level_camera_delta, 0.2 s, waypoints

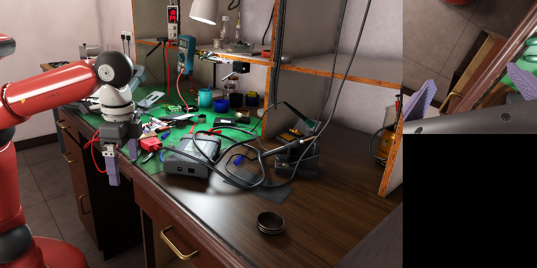R -176 334 592, 0 100 0, 12 0 99, 110. Camera 1147, 0 39 92, 100 0 0

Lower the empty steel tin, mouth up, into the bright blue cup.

R512496495500500500452
